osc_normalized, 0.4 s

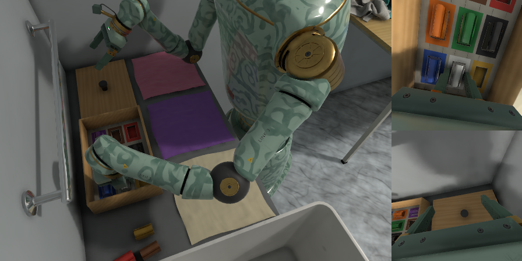R 553 -252 177, 76 -1 -65, 0 -100 1, 110. L 579 166 29, -2 -15 -99, -100 5 1, 34. Base. Camera 503 583 782, -21 -55 -81, -94 35 -1

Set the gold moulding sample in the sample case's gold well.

[0.000, 0.000, 0.000, 0.000, 0.000, 0.000, -1.00, -0.003, 0.005, 0.027, 0.001, -0.014, 0.000, 0.27, 0.000, 0.000, 0.000]
